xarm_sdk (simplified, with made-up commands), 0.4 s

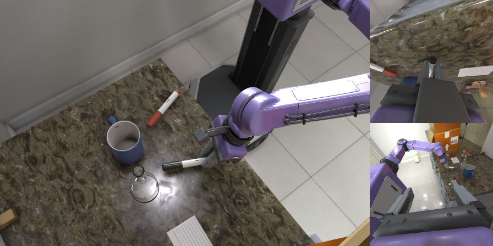R 352 -100 346, 5 91 -42, 100 -6 -2, 94. L 539 365 45, 37 -10 -92, 43 90 7, 15. Camera 745 528 754, -27 -35 -90, -82 58 3
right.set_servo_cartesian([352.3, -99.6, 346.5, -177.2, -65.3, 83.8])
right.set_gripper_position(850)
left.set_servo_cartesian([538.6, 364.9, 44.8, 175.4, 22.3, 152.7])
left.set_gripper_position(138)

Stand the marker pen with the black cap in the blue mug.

right.set_servo_cartesian([352.3, -99.9, 346.5, -177.2, -65.3, 83.8])
left.set_servo_cartesian([543.1, 350.5, 92.0, 163.2, 14.1, 133.2])
left.set_gripper_position(4)
